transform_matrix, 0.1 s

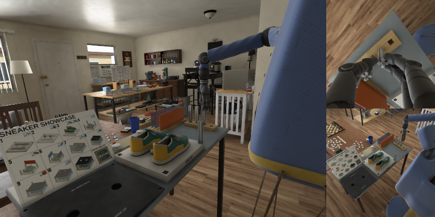R 670 -576 166, -1 2 -100, -72 69 2, 15, tips 0 -19 176, 15 18 178, -15 18 178. Base. Camera 54 610 476, 64 -74 -23, -76 -65 -4
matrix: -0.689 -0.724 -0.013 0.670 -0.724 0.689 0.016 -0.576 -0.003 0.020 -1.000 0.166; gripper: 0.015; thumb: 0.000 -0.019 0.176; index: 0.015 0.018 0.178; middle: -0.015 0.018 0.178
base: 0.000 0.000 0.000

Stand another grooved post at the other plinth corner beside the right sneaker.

matrix: -0.689 -0.724 -0.012 0.670 -0.724 0.689 0.016 -0.575 -0.003 0.020 -1.000 0.187; gripper: 0.001; thumb: 0.000 -0.006 0.171; index: 0.015 0.009 0.174; middle: -0.015 0.008 0.174
